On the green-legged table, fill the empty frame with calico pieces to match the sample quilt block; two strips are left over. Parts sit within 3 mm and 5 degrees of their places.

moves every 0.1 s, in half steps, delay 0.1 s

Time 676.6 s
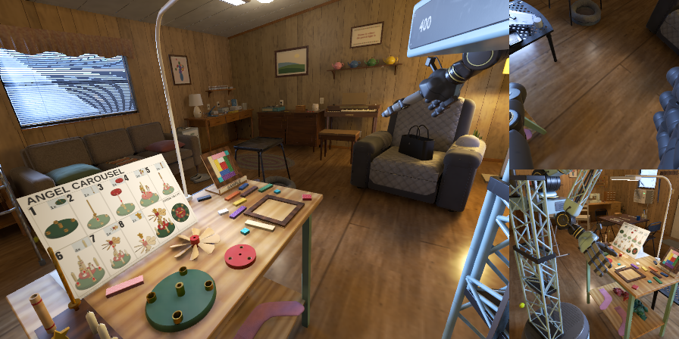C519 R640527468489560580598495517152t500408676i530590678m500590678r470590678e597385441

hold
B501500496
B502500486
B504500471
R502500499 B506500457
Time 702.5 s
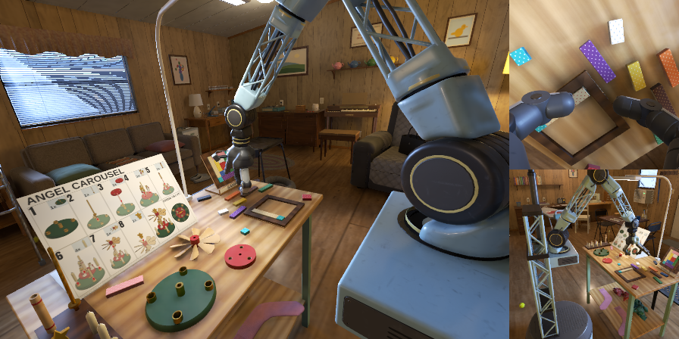C519 R480589453490599511466486593040t500467658i530622659m500531660r470625657e550434401

R475544498497454492500i500503497
R479550498497454492500
R480552496497454492500
R483552495498458495500i500503497
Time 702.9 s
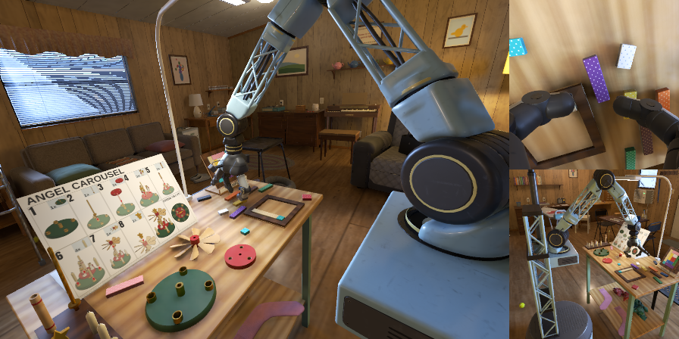C519 R474597452493600507436491577040t500467658i530621660m500531660r470625657e546441411

R486550496497462497500
R491544496497470497500
R493538497499478497500i500503497
R496522498
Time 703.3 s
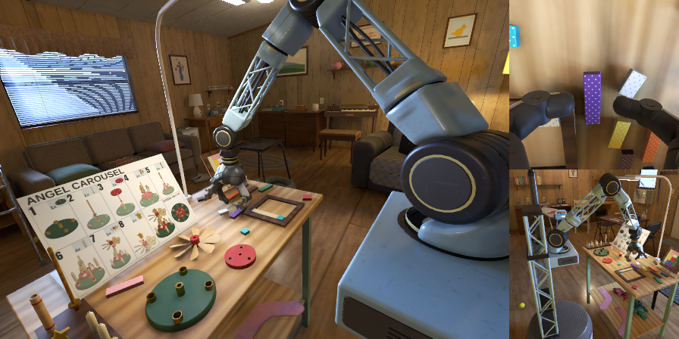C519 R471607451496600503418495556040t500467658i530620661m500531660r470625657e542450420

R498508499500496500500i500503497
Ri500503497
Ri500503497
R502502501t500503500i500507494m500498500
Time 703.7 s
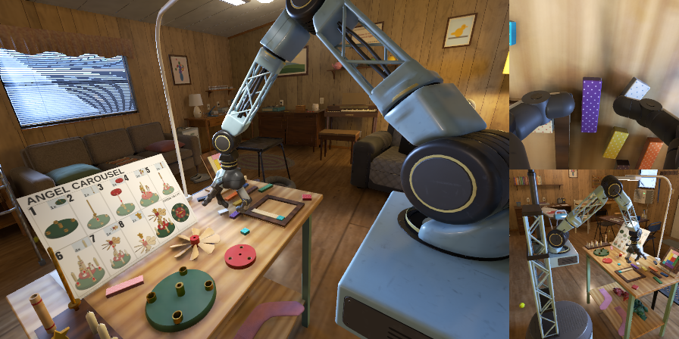C519 R471610451496600502414495552040t500467658i530618663m500531660r470625657e541452421

R503512503500502500500t500506500m500495500e501510509
R505526509500504500500m500495500e496516516
R505530509m500495500
R502526505500502500500t500503500m500495500
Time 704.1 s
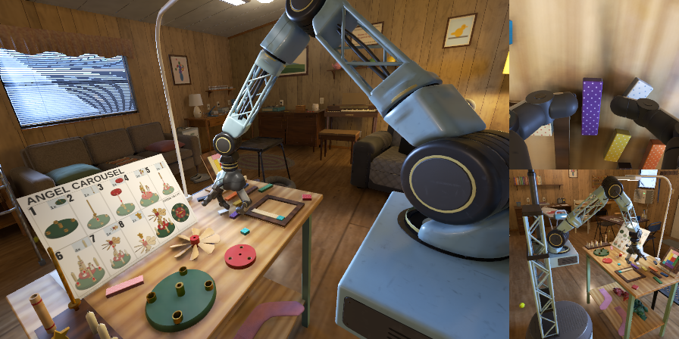C519 R471613452496600502415495553032t500471658i530624658m500527660r470625657e541454423

R499520502m500495500
R499512502t500503499m500495500
R500506500t500504499m500495500
Rm500495500
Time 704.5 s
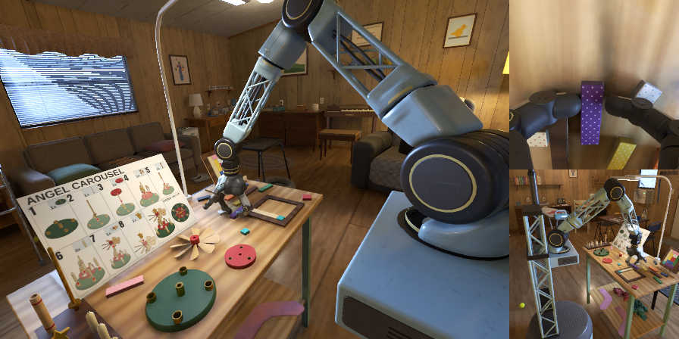C519 R471618453496600502416496554023t500474658i530624657m500521660r470625657e539456425

R500502500t500504500m500495500
Rt500499500m500499500
Rt500501499i500498502m500497498r500496503
Ri500495505m500496497r500493506
Rt500503499i500493506m500495498r500493506
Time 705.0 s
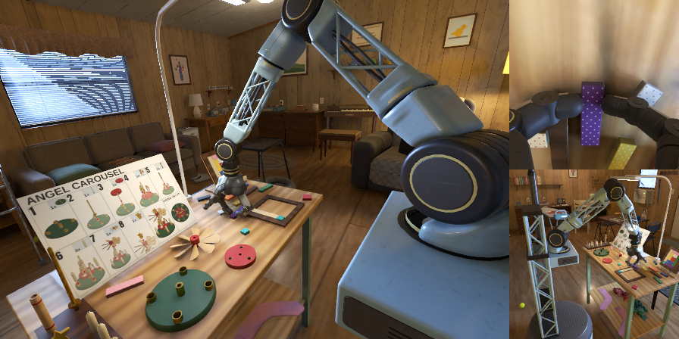C519 R471618452496600502416495553018t500476658i530624658m500517660r470624658e539456425

R502498501i500493505r500492506
R504480500i500494505r500492506
R510458498501500503500i500494504r500492505
R526434495506502507500i500494504r500492505
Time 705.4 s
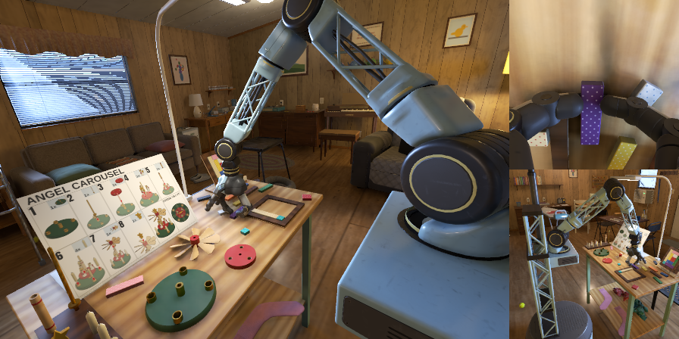C519 R472617453496600502416496553017t500476658i530616664m500517660r470614665e540456424

R547426491510502508500i500497502r500494504
R572432493513502510500i500496502
R591448494513502510500
R603470493510502506500i500496502
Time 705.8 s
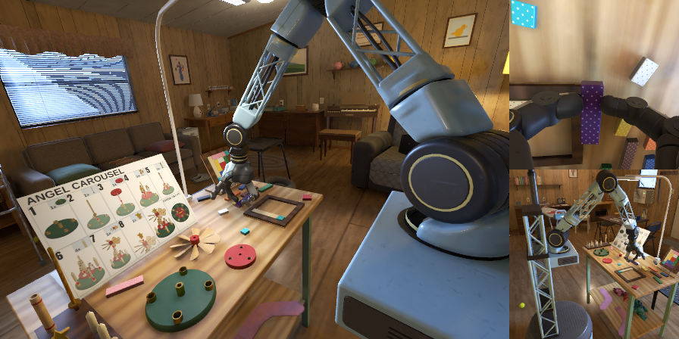C519 R481603451491599509417487554017t500476658i530610668m500517660r470607670e549442414

R607488488e559462466
R604508485497502497500
R603524486490502492500
R590538487488502488500
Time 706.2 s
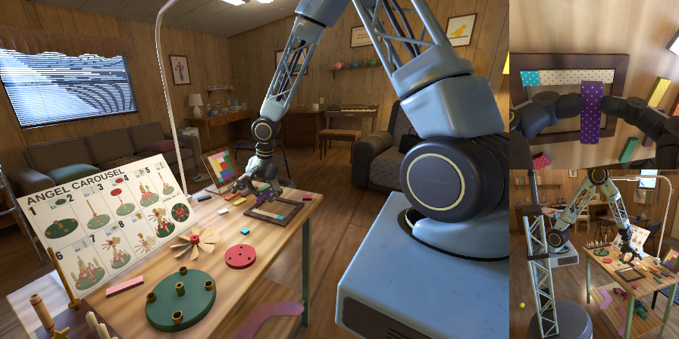C519 R502599449488598514418483554017t500476658i530607670m500517660r470606671e561433406

R576544490485502489500
R557544493487500490500
R540536497492500494500i500499501
R519522497495500496500
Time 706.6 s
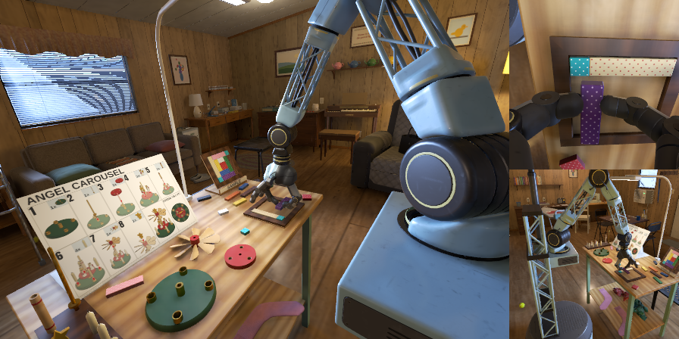C519 R518608447495600504417493556017t500476658i530607670m500517660r470606671e567437413

hold
hold
hold
R498506504505500504500
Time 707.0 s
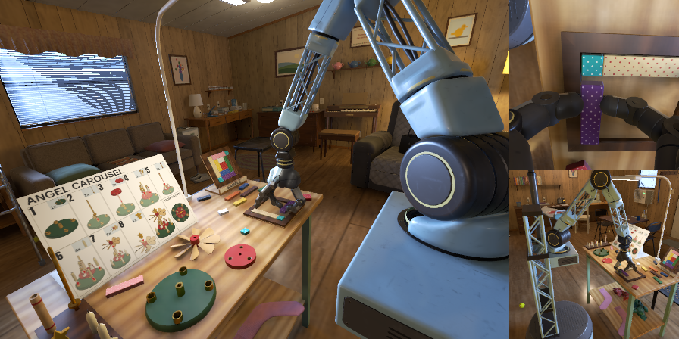C519 R521610446496600502417496556017t500476658i530606671m500517660r470606671e568438415

R498510506509498510500
R499512502508498508500
R502512501
R500512500
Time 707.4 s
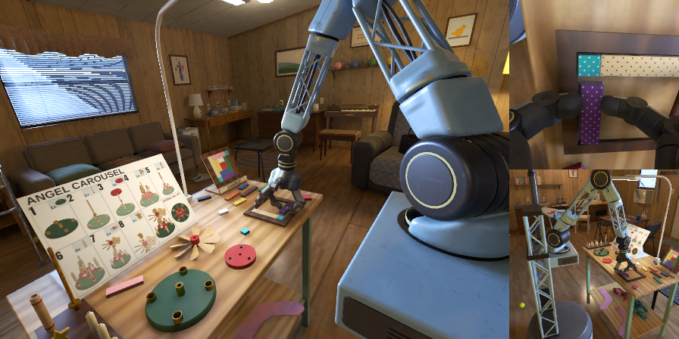C519 R521612447492599506417490555017t500476658i530606671m500517660r470606671e566438415

R499510497
R500506496
R500506494
R502506496
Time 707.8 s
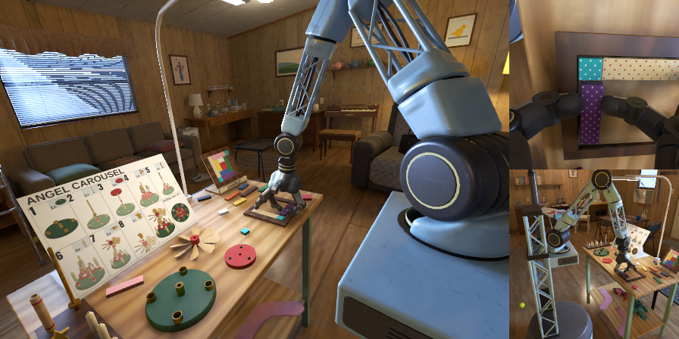C519 R520614447492599507417490555017t500476658i530606671m500517660r470606671e563439415

R502506496
hold
hold
hold
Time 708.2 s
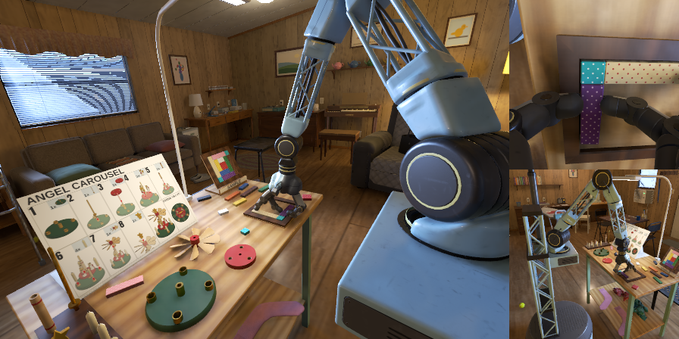C519 R521615446492599507417489555017t500476658i530606671m500517660r470606671e562439415

R500500500t500502499m500497499
R500498500t500501500m500499500
R500496500t500499500m500501500
R500492500
R499476502t500498500m500502500
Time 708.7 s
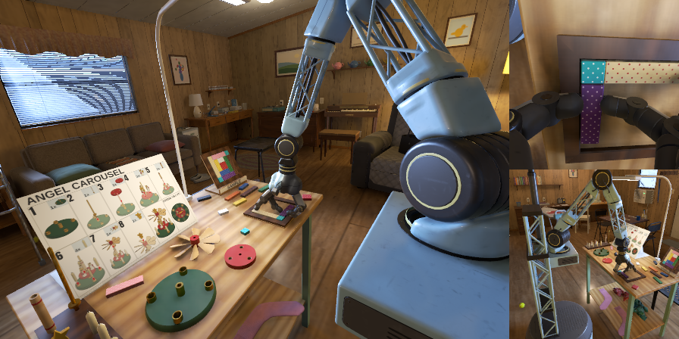C519 R521615446492599507417490555017t500476658i530606671m500517661r470606671e562439415

R496454505499504502500t500496500i500508494m500506500r500508495
R490428513501510503500t500494500i500513491m500509500r500513491
R483414525504516506500t500491501i500514490m500511500r500514490e550462453
R470422542507526509500t500490501i500510492m500511500r500511492e529470460
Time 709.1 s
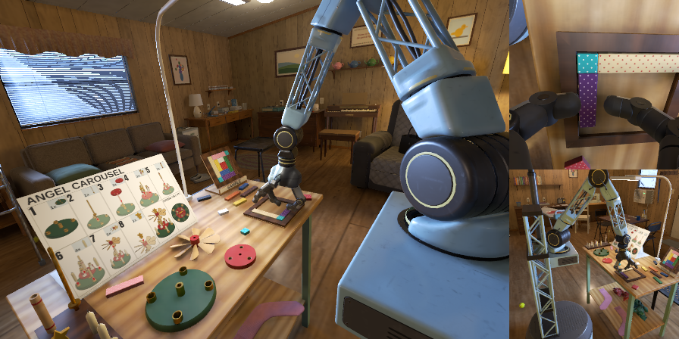C519 R520606447491599507419489558026t500473658i530613666m500522660r470613667e569435410

R461442557508536512500t500489506i500506495m500511503r500507494
R452466569509540515500t500488511i500504497m500511508
R452482569510542517500t500489514m500509511r500503497
R456492570511542520500t500490512i500501499m500506512r500504496
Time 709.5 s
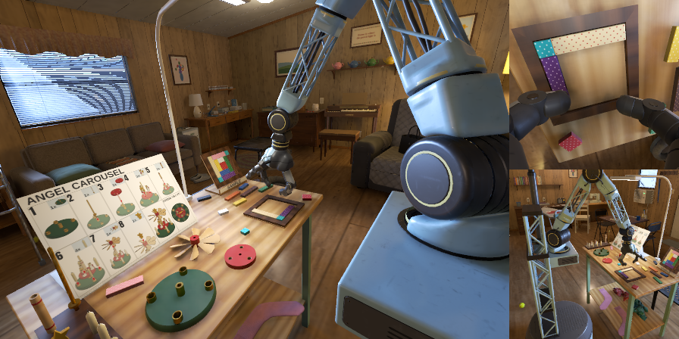C519 R512593458486598515436479574052t500460664i530624658m500536664r470622660e570430404

R457494573512540522500t500490507m500511510
R458494576511540522500t500491503m500511506
R461492579509540521500t500495500i500503497m500508502r500505496
R461492583503540519500t500499499
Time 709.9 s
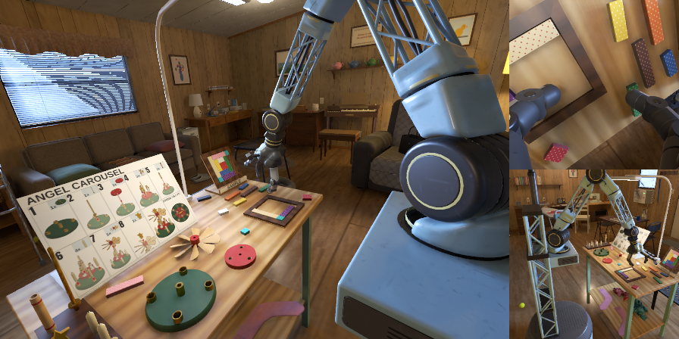C519 R503592474479594527464467587079t500447676i530622660m500550678r470622660e562432405

R462492586497540518500t500500499r500502498
R462500586488540514500
R459508583481540509500i500504496
R456518579478538506500e481558566
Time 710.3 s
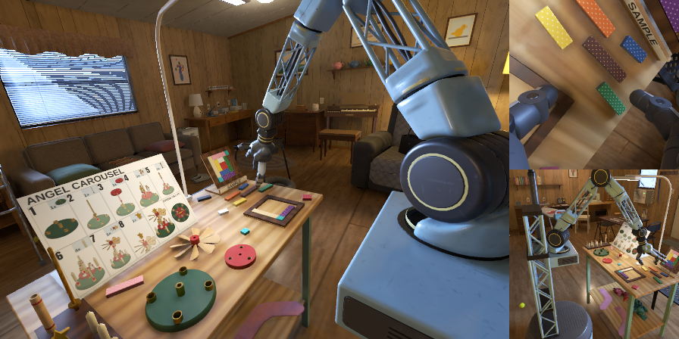C519 R495590491477592531494467594085t500445676i530622660m500553678r470625657e557438412

R453526578477538503500
R454534579475538503500
R451540575476536501500
R456542569477534499500
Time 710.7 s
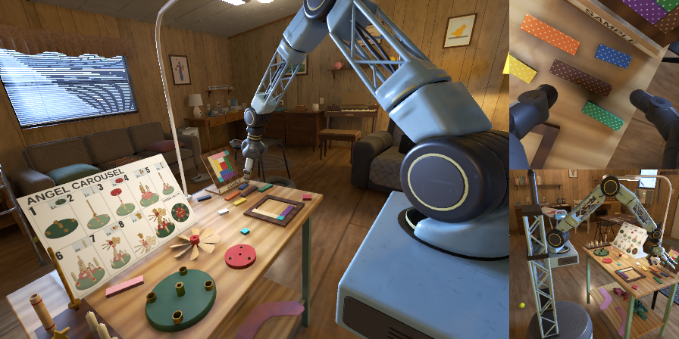C519 R486595507481596520522484596085t500445675i530622659m500553678r470625657e552452426

R460542559479530498500
R468542545486522498500
R480538533492516499500
R489522515
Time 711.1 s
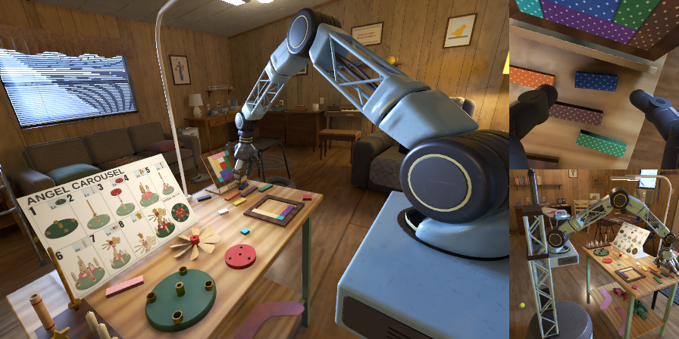C519 R478604520486599508542499591085t500445675i530622660m500553678r470625657e542469437

R496508505500502500500
hold
hold
R505512498t500502500i500503497m500498500
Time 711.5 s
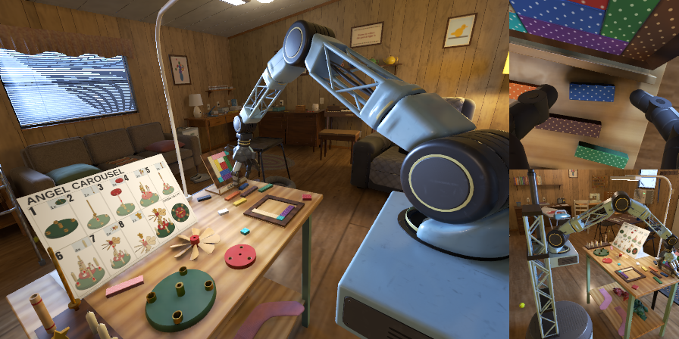C519 R476607522486599507545500589085t500445675i530622660m500553678r470625657e540474439

R510524496500502500500t500506500m500495500
R510532496t500509496m500491496
R506528496502502501500t500511491m500489491
R503520497t500509493m500493496
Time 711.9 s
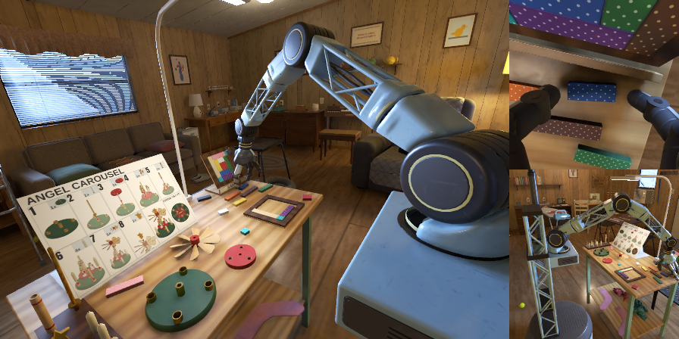C519 R478612521486599507546500589075t500450675i530621660m500548677r470625657e540475440

R500514500t500504499i500501499m500495499r500496503
Rt500500499i500504497m500500498r500499500
R500502500t500502496m500500498r500501499
Rt500501500i500502498m500498500r500500501
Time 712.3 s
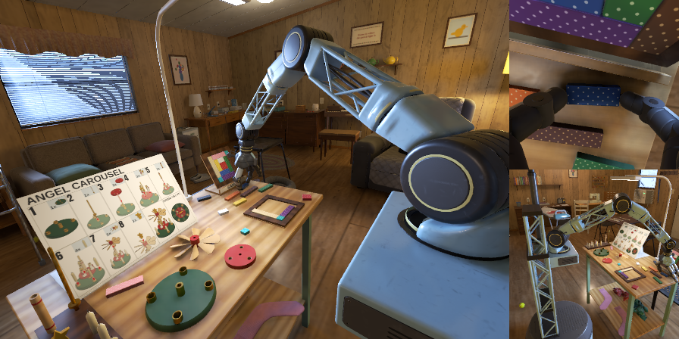C519 R478615521486599508546500589058t500458669i530621661m500540672r470622659e540476440

Rt500502500i500496503m500496499r500496504
Ri500493506r500493506
R500500500500502500500t500500496i500503498m500500495r500502498
R507500503500506500500t500499499i500503497m500501500r500503497e509500504
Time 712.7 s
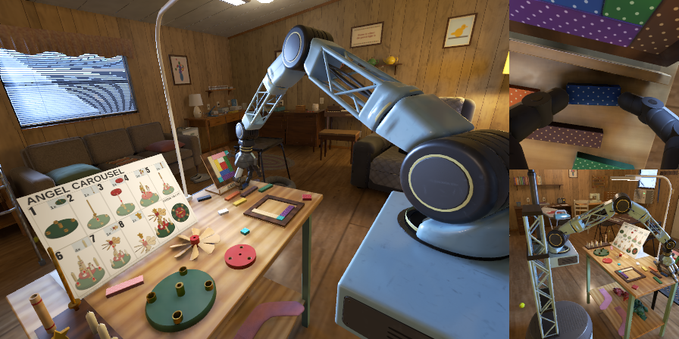C519 R478615521486599508546500589054t500460668i530620661m500537670r470620661e540476440

R515500506500510500500t500501499i500498501m500499500r500497502e509498504
R528500511500518500500t500502499i500492506m500498500r500492506
R532498516500524500500t500499500i500504497m500502500r500503497
R536500517500526500500t500501500i500503498m500499499r500503498
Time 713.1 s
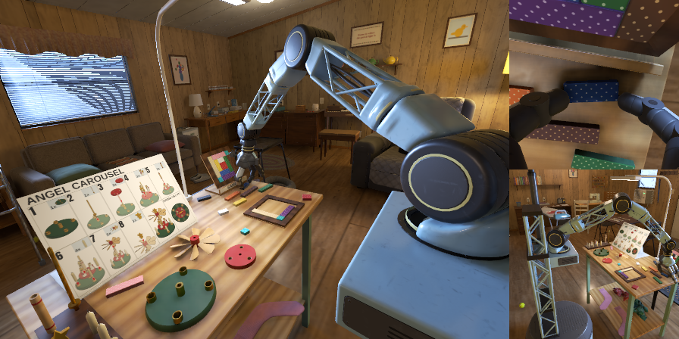C519 R481615522487599509553500585052t500461665i530618662m500536669r470618662e541475441

R535500519500526500500t500501500i500496503m500498499r500497502
R537500520500528500500i500493505
R534498516500526500500t500499499i500504496m500503500r500505496
R529500514500520500500t500498499m500503499r500507494
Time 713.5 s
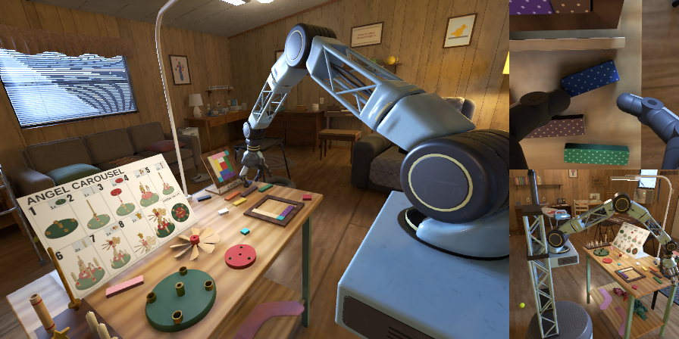C519 R488615526488599511568500573050t500461665i530617663m500535668r470616663e542475440

R520500508500514500500i500507494r500507495
R511502505500508500500
R506500502t500499500m500501499
hold
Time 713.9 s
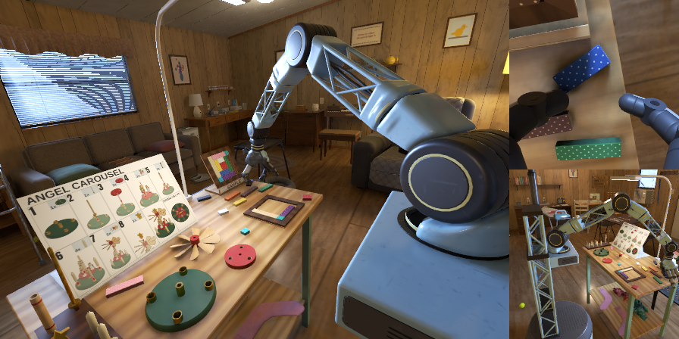C519 R493615528489599512576500565055t500460664i530624657m500538667r470625657e542474440

hold
R498498499t500498502m500502502
R498496499501500498500t500495507m500505508
R498488499t500491512m500507511
R499480497t500494509
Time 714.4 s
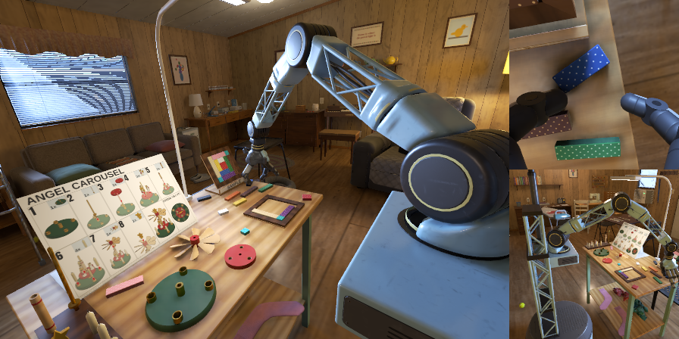C519 R493614529490599512576500565061t500457667i530624657m500541669r470625657e542474440

R501470498
R500468500
R500478500
R500492500
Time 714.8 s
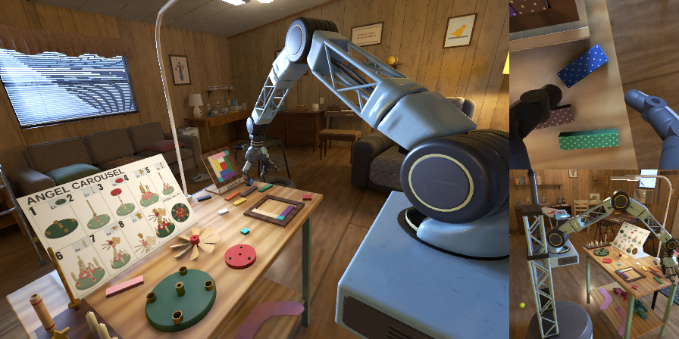C519 R493609528490599513576499565073t500450676i530624657m500546677r470625657e542471438

R500500500498500499500
hold
hold
R497486503500490500500t500499500m500502500
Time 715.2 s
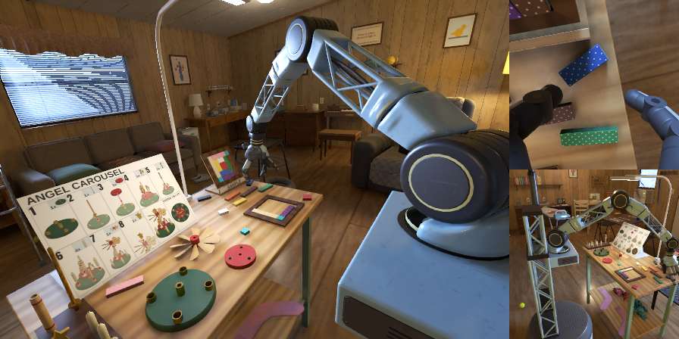C519 R493608528490599512576500565072t500451676i530624657m500546677r470625657e542471438

R492472503500478500500t500495500m500505500
R486460507500466500500t500494500m500506500
R479460509500458500500
R472468515502452501500
